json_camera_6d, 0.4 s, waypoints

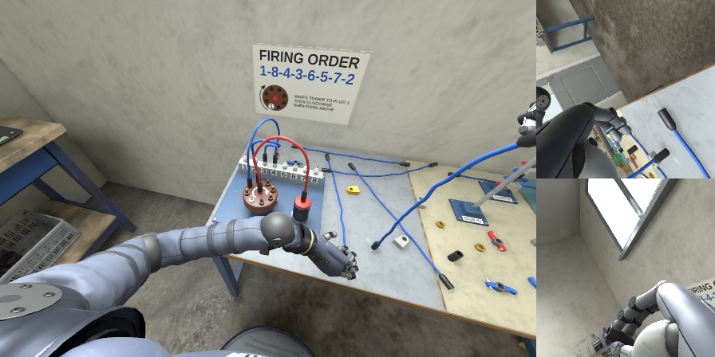R 323 -50 238, -99 15 -7, -16 -97 21, 11, tips 16 33 124, 24 58 126, 6 59 125, -10 43 56, -22 42 51. L 194 188 543, 71 -8 70, -43 -84 34, 65, tips 15 -7 124, 24 -86 126, 6 -87 125, -10 -41 66, -22 -39 60. Base. Camera 639, 0 -67 -74
{"right": {"position": [0.323, -0.050, 0.238], "rotation": [0.033, -0.214, -0.976, -0.157, -0.966, 0.207], "gripper": 0.011, "thumb": [0.016, 0.033, 0.124], "index": [0.024, 0.058, 0.126], "middle": [0.006, 0.059, 0.125], "ring": [-0.010, 0.043, 0.056], "little": [-0.022, 0.042, 0.051]}, "left": {"position": [0.194, 0.188, 0.543], "rotation": [-0.558, 0.544, 0.627, -0.428, -0.836, 0.345], "gripper": 0.065, "thumb": [0.015, -0.007, 0.124], "index": [0.024, -0.086, 0.126], "middle": [0.006, -0.087, 0.125], "ring": [-0.010, -0.041, 0.066], "little": [-0.022, -0.039, 0.060]}, "base": [0.000, 0.000, 0.000]}

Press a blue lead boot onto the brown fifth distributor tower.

{"right": {"position": [0.325, -0.017, 0.221], "rotation": [0.032, -0.213, -0.976, -0.160, -0.966, 0.206], "gripper": 0.000, "thumb": [0.019, 0.056, 0.115], "index": [0.022, 0.046, 0.121], "middle": [0.006, 0.050, 0.121], "ring": [-0.011, 0.042, 0.056], "little": [-0.022, 0.042, 0.051]}, "left": {"position": [0.217, 0.196, 0.567], "rotation": [-0.558, 0.544, 0.627, -0.428, -0.836, 0.344], "gripper": 0.065, "thumb": [0.015, -0.007, 0.124], "index": [0.024, -0.087, 0.126], "middle": [0.006, -0.087, 0.125], "ring": [-0.010, -0.041, 0.066], "little": [-0.021, -0.039, 0.060]}, "base": [0.000, 0.000, 0.000]}
